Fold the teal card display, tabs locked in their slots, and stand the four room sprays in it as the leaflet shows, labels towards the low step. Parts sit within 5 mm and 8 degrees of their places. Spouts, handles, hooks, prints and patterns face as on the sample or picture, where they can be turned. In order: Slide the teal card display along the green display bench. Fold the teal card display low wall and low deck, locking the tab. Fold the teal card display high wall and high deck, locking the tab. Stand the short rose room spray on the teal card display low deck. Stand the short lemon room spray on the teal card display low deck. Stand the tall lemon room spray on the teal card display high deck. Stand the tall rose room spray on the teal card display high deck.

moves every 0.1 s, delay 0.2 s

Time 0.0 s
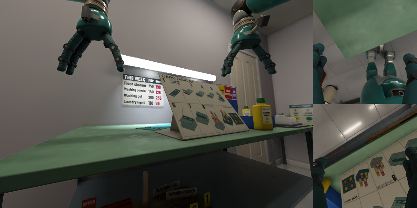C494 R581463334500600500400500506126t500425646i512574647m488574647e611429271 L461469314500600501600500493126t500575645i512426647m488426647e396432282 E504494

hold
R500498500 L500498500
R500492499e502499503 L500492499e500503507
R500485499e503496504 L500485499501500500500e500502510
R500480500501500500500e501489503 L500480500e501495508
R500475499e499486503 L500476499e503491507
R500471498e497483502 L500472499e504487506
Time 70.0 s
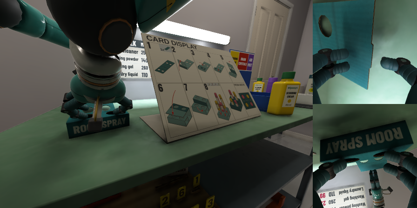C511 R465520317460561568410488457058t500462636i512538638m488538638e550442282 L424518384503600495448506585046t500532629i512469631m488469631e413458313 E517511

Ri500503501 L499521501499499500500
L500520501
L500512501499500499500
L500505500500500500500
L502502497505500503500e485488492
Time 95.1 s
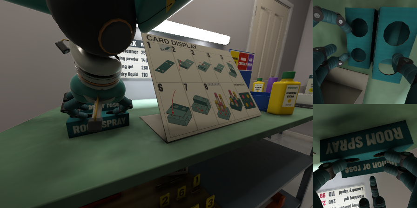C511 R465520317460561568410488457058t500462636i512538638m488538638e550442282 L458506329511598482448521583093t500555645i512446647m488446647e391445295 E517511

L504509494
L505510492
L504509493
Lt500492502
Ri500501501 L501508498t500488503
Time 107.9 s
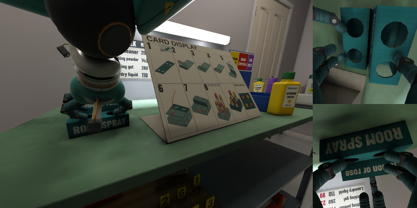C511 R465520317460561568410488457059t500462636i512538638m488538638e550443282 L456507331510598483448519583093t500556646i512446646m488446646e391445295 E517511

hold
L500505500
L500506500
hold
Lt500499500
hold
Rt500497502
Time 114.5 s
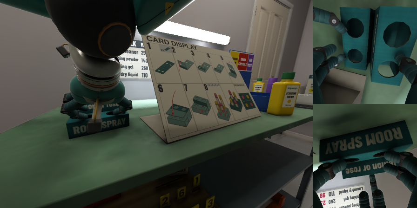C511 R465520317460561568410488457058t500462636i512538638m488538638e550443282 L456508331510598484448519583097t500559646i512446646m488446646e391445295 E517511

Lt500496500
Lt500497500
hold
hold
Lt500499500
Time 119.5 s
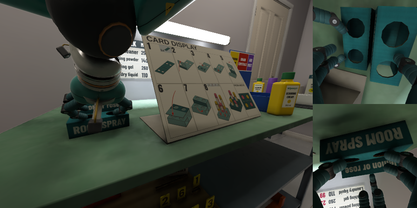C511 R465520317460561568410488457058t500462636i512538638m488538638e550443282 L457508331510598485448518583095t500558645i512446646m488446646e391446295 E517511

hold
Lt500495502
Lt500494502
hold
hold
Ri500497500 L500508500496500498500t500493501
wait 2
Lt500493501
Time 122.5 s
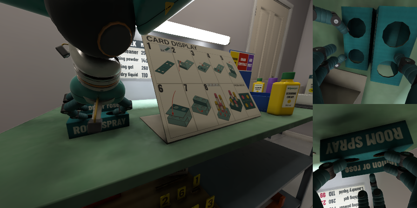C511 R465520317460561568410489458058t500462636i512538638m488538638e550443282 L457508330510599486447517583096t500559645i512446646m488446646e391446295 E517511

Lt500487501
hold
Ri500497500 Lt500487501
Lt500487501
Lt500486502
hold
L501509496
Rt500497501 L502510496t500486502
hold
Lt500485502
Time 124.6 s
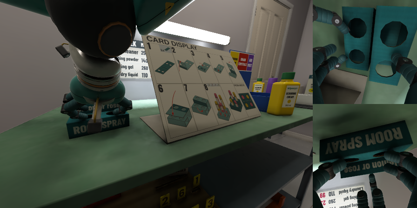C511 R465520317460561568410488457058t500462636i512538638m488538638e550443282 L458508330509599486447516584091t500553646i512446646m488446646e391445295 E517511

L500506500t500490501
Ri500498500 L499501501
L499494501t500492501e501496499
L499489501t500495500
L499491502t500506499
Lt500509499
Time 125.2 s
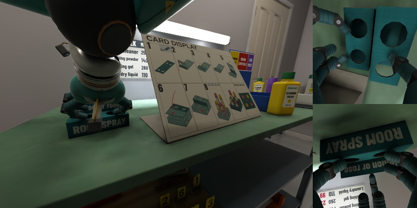C511 R465520317460561568410488457058t500463636i512538638m488538638e550442282 L457506329511598483448520583083t500545647i512446646m488446646e391444294 E517511

Lt500509499
hold
R500510499t500493506i500503509m500506508 L500499502
R500503500499500500500t500491509i500502509m500503507 L500493503
R500496500t500492509i500503509m500504506 L500486505
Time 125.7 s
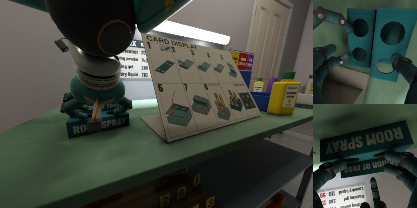C511 R465520317460561568410489457058t500463637i512538638m488538638e550442282 L457504330511598482448521583092t500555646i512446646m488446646e391444294 E517511

R500492500500500500500i500508507m500502503 L501479506501502500500
R501487499501500501500t500498503i500505502 L503472506503505500500
R502483496t500499500i500503499 L505464505506508500500
R504479493499501501500t500500499i500500497 L506459504507510500500
R509472490497504504500t500500499 L506458503508511499500
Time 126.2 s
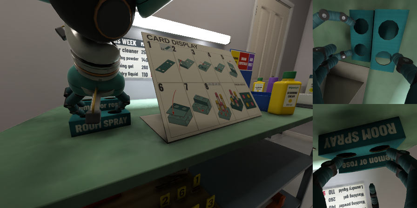C511 R466515316460560569410488457073t500454647i512544649m488545647e551437280 L458492332511598485452518586093t500555646i512446646m488446646e393441294 E517511

R516466489494507507500 L507460502508511499500
R525461488493509509500 L507462501507511499500e508485499
R531460489493510510500 L507464500506511499500
R535462490493510510500 L507466499507510498500
R538464492493509510500 L507467498507510498500
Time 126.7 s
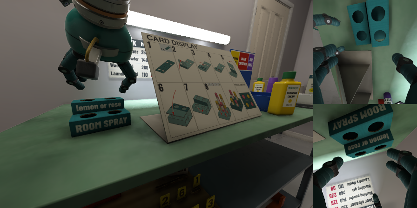C511 R474497310460562568408475469073t500454646i512544647m488545647e566425274 L462470333511599497471506596093t500555646i512446646m488446646e397434294 E517511

R540466493494509510500 L507467498507510498500
R543467494494509510500 L507468497507511497500
R543469495494509510500e548491466 L506470496507511497500
R544470496495509510500e546495463 L506472495507512497500
R545471497496510511500e545500461 L505475495507512496500
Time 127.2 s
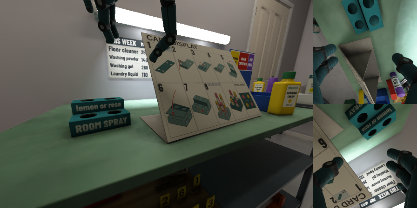C511 R496478306460562568411455490073t500454646i512544646m488545647e593418259 L465451332516598508491494599093t500555646i512446646m488446646e400429293 E517511

R546472498496510512500 L504479495506512496500
R544474500496511512500 L503485495505509496500
R542477501496511513500 L502491496504506497500
R536481503497511513500 L501495497
R528486503497509511500 L500497497
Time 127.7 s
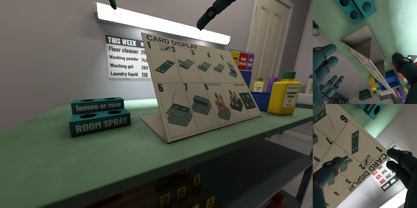C511 R520462305460559571424436510073t500454646i512544646m488545647e616422237 L468440330525596515510482598093t500555646i512446646m488446646e399427292 E517511

R516493503498506506500 L500499498
R508496503
R505497504500501501500
R506498504
R504499503
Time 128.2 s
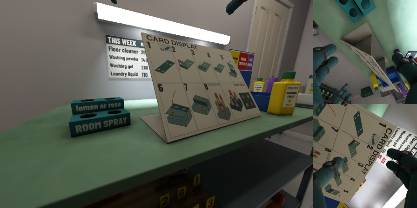C511 R531457306461556573435427520073t500454646i512544646m488545647e621425230 L468439328526595516511481598093t500555646i512446646m488446646e399427291 E517511

hold
hold
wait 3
L501500499
hold
hold
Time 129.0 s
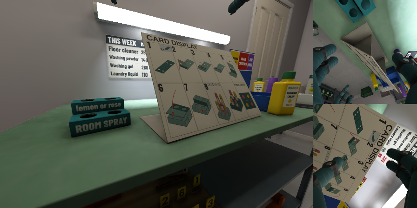C511 R532456307460555573435427521073t500454646i512544646m488545647e622426230 L468439328525595516511481598093t500555646i512446646m488446646e399427292 E517511

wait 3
B501498500
B502497501
B502496501
R501500500 B502494501
B503493501
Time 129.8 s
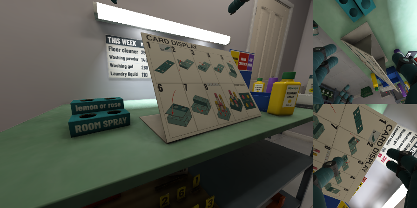C511 R532456307460555573435427521073t500454646i512544646m488545647e622426230 L468439328525595516511481598093t500555646i512446646m488446646e399427292 E517511

B504492502
B505492502
B505491502
B505489502
B506488503
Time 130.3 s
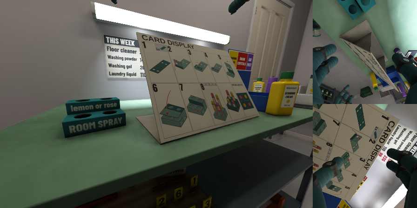C511 R532456307460555573435427521073t500454646i512544646m488545647e622426230 L468439328525595516511481598093t500555646i512446646m488446646e400427292 E517511

B507487503
L500500501 B507486503
B508485503
B508484503
B509482503
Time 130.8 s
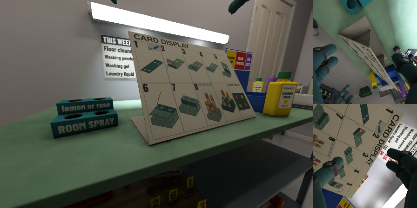C511 R532456307460556573435427521073t500454646i512544646m488545647e623426230 L468439328526595516511481598093t500555646i512446646m488446646e400427292 E517511

B509481504
B510481504
B511480504
B511479504
B511478505
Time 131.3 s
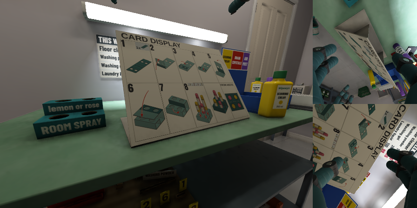C511 R532456307460555573435427521073t500454646i512544646m488545647e623426231 L468439328525595516511481598093t500555646i512446646m488446646e400427292 E517511

B512477505
B512475505
B513475505
B513474506
B514473506
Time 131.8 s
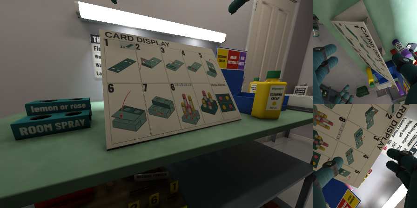C511 R532456307460556573435427521073t500454646i512544646m488545647e623426231 L468439328526595516511481598093t500555646i512446646m488446646e401427292 E517511

B514472506
B515472506
B515471506
B515470506
B516469506
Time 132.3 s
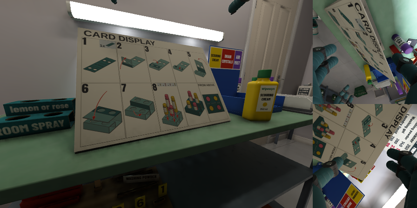C511 R532456307460555573435427521073t500454646i512544646m488545647e623426231 L468439328525595516511481598093t500555646i512446646m488446646e401427292 E517511

B516468506
B517467507
B517467507
B517467507
B518466507
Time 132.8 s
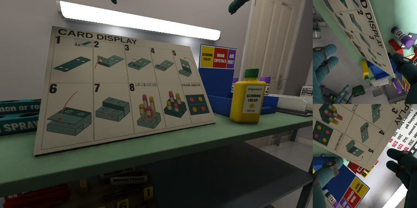C511 R532456307460555573435427521073t500454646i512544646m488545647e624426231 L468439328526595516511481598093t500555646i512446646m488446646e401427292 E517511

B518465507
B518464508
B519464508
B519463508
B519463507
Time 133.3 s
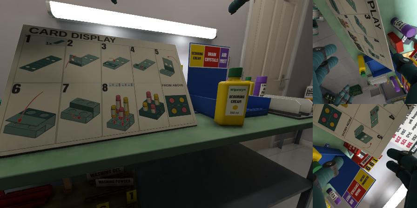C511 R532456307460555573435427521073t500454646i512544646m488545647e624426231 L468439328525595516511481598093t500555646i512446646m488446646e401427292 E517511

B519462507
B520462508
B520461508
B520461508
B520461508
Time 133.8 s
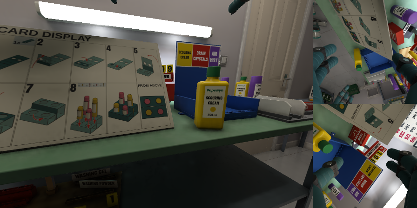C511 R532456307460555573435427521073t500454646i512544646m488545647e624426231 L468439328526595516511481598093t500555646i512446646m488446646e401427292 E517511

B520461509
B520461509
B521460508
B521459508
B521459508
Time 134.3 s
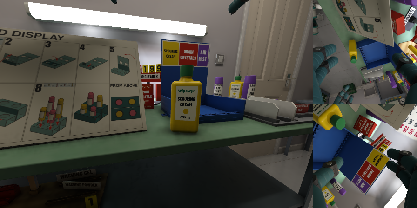C511 R532456307460555573435427521073t500454646i512544646m488545647e624426231 L468439328526595516511481598093t500555646i512446646m488446646e402427292 E517511

B521459509
B521459509
B521459508
B521459508
B521459509
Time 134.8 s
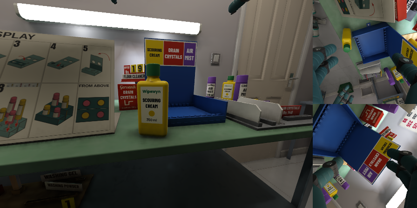C511 R532456307460556573435427521073t500454646i512544646m488545647e624426231 L468439328526595516511481598093t500555646i512446646m488446646e402427292 E517511

B522459509
B522459508
B521459508
B521459509
B521459509
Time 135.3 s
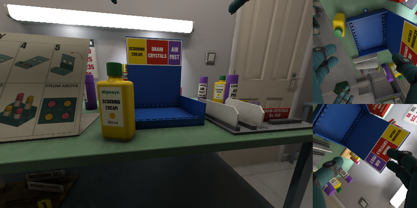C511 R532456307460556573435427521073t500454646i512544646m488545647e624426231 L468439328526595516511481598093t500555646i512446646m488446646e401427292 E517511

B521459508
B521459508
B521460509
B521460509
B521460508
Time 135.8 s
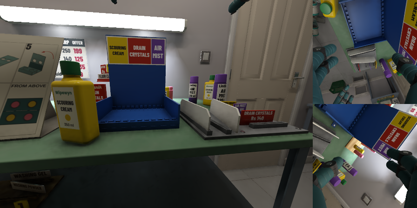C511 R532456307460555573435427521073t500454646i512544646m488545647e624426231 L468439328525595516511481598093t500555646i512446646m488446646e401427292 E517511

B520460508
B520460508
B520461508
B520462508
B520462508
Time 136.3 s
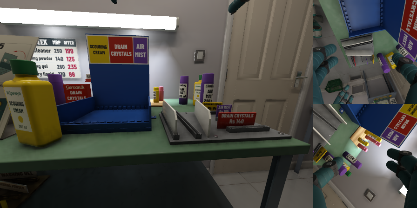C511 R532456307460555573435427521073t500454646i512544646m488545647e624426231 L468439328525595516511481598093t500555646i512446646m488446646e401427292 E517511

B520462508
B519463508
B518463508
B518464507
B519465507
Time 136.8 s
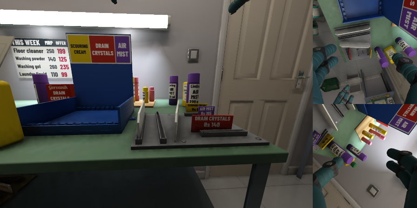C511 R532456307460555573435427521073t500454646i512544646m488545647e624426231 L468439328525595516511481598093t500555646i512446646m488446646e401427292 E517511

B519465507
B518465508
B517466507
B517467507
B517467507
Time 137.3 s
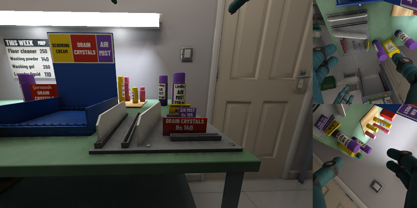C511 R532456307460556573435427521073t500454646i512544646m488545647e624426231 L468439328525595516511481598093t500555646i512446646m488446646e401427292 E517511

B516468507
B516469506
B515470506
B515470506
B515471506
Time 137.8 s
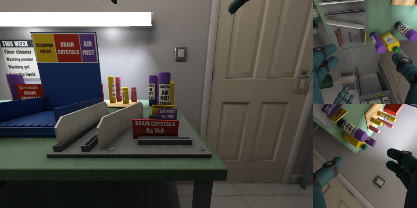C511 R532456307460555573435427521073t500454646i512544646m488545647e623426231 L468439328525595516511481598093t500555646i512446646m488446646e401427292 E517511

B515472506
B514473506
B513474505
B513475505
B512476505
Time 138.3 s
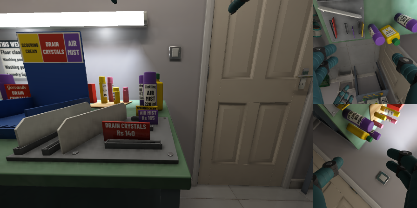C511 R532456307460556573435427521073t500454646i512544646m488545647e623426230 L468439328525595516511481598093t500555646i512446646m488446646e401427292 E517511

B512476505
B512477505
B511478505
B510480504
B510481504
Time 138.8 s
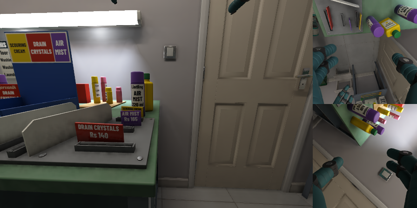C511 R532456307460555573435427521073t500454646i512544646m488545647e623426230 L468439328525595516511481598093t500555646i512446646m488446646e400427292 E517511

B510481504
B509482504
B508484503
B508485503
B508485503
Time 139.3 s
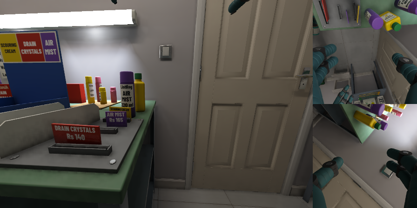C511 R532456307460555573435427521073t500454646i512544646m488545647e622426230 L468439328525595516511481598093t500555646i512446646m488446646e400427292 E517511

B507486503
B506488502
B505489502
B505490502
B505491502
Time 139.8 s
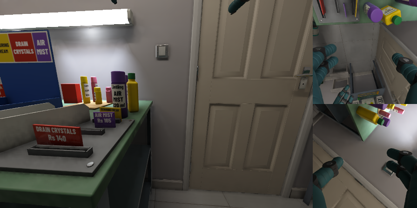C511 R532456307460555573435427521073t500454646i512544646m488545647e622426230 L468439328525595516511481598093t500555646i512446646m488446646e400427291 E517511

B504492502
B503493502
B503495501
B502496501
B502497501
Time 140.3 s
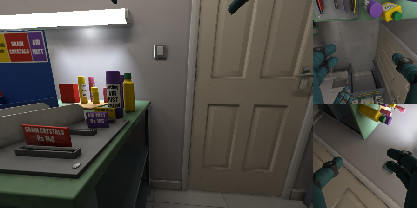C511 R532456307460555573435427521073t500454646i512544646m488545647e622426230 L468439328525595516511481598093t500555646i512446646m488446646e399427292 E517511

B501498500
hold
hold
hold
hold
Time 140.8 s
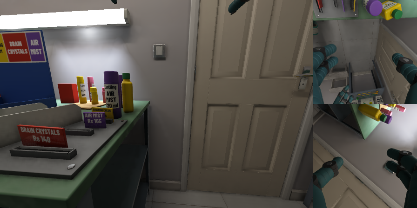C511 R532456307460555573435427521073t500454646i512544646m488545647e622426230 L468439328525595516511481598093t500555646i512446646m488446646e399427292 E517511

hold
E504500
E524500
E555500
E584500
E596500
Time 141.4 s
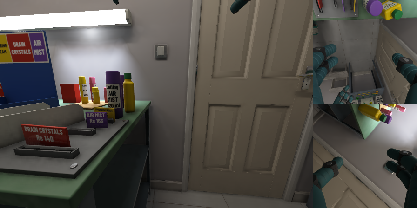C511 R536456306464555575436427524073t500454646i512544646m488545647e622426224 L474439330526595514516481597093t500555646i512446646m488446646e403427297 E520511

E587500
E558500
hold
hold
hold
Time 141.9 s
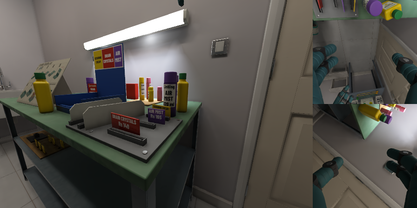C511 R566456284498555583452427548073t500454646i512544646m488545647e611426175 L519439332530595502554481582093t500555646i512446646m488446646e441427331 E544511

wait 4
Lt500503501i500497501m500497501
Lt500509501i500491501m500491501
Lt500514501i500485501m500485501
Lt500512500i500485499m500485499
Lt500511499i500490499m500489499
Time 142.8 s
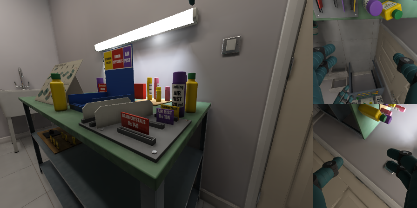C511 R568456283500555583453427549073t500454646i512544646m488545647e609426173 L521439332530595502556481580105t500562647i512439647m488440647e443427333 E546511

Lm500495499
hold
hold
L499492502t500497500i500504500m500504500
L498483506501502501500t500488500i500512500m500512500
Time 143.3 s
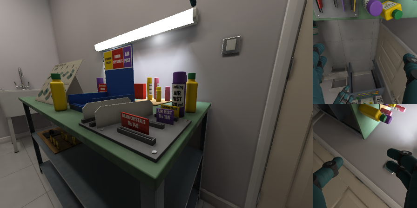C511 R568456283500555583453427549073t500454646i512544646m488545647e609426173 L521439332530595502556481580126t500575646i512426646m488426646e443427333 E546511

L498480513502507504500i500512500m500512500
L499483519503512507500t500490499i500511500m500511500
L500489525505515508500t500493499i500511500m500511500e515485492
L499496530506516508500t500494500i500511500m500512500e510481489
L498500533506516508500t500494500i500511500m500511500e509485490
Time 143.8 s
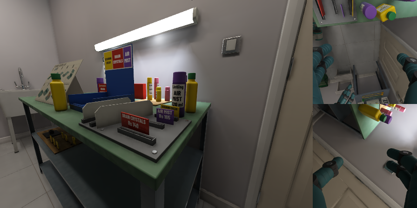C511 R568456283500555583453427549073t500454646i512544646m488545647e609426173 L521431339523597501568483572104t500562646i512441647m488441647e451422331 E546511

L498505537507515507500t500493500i500511500m500511500e512491494
L499510541508515507500t500492500i500512500m500512500e513499499
L500514544508516507500t500492500i500505500m500505500e514504502
L500517546508516506500t500491500i500505500m500505500
L499521547509516505500t500491500i500503500m500503500
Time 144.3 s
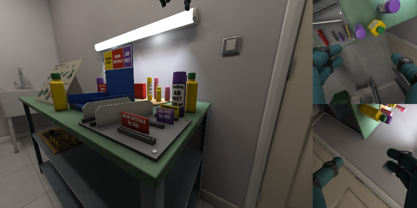C511 R568456283500556583453427549073t500454646i512544646m488545647e609426173 L519433359510599509587487547076t500551646i512458647m488458647e458418329 E546511

L499523547509516505500t500501500i500501500m500501500
L500525547509515505500t500494499i500508499m500508499
L501527545509515504500t500497500i500502500m500501500
L500529544509515503500t500495500
L499530543509514502500i500498500
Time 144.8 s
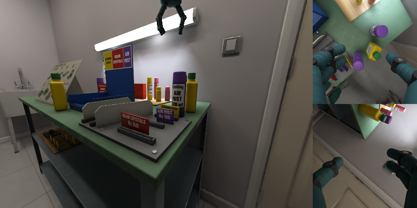C511 R568456283500555583453427549073t500454646i512544646m488545647e609426173 L519445385505598522598491518062t500543645i512464646m488464646e464424333 E546511

L500532543509514502500
L501534541509514502500t500499500
L502535539509514501500
L501537538510514500500
L501539536510515500500
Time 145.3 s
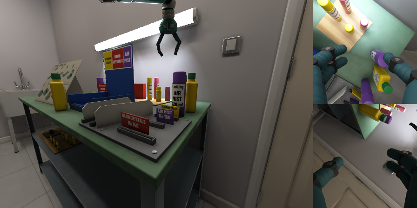C511 R568456283500555583453427549073t500454646i512544646m488545647e609426173 L519463409508593535599496490060t500540646i512462646m488462647e465434338 E546511

L501541534510515500500
L502543531509514499500
L503543526506509499500
L504541522503504499500
L504532514
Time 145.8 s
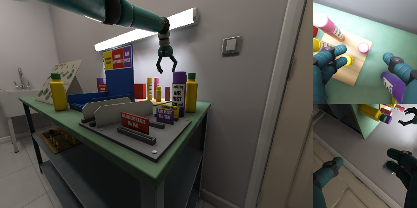C511 R568456283500555583453427549073t500454646i512544646m488545647e609426173 L520485428519586547593500464060t500539646i512462646m488462647e463447343 E546511

L502520508
L501509503
hold
hold
hold
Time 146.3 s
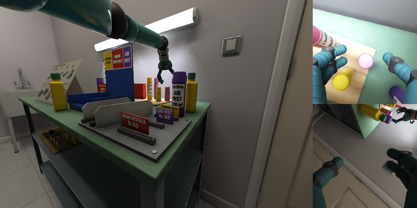C511 R568456283500555583453427549073t500454646i512544646m488545647e609426173 L522497433520585548592499462060t500539646i512462646m488462647e467452344 E546511

L499504498499505501500
L498509495497511502500
L498514494496513502500
L499516496497513502500
L500518499498508502500
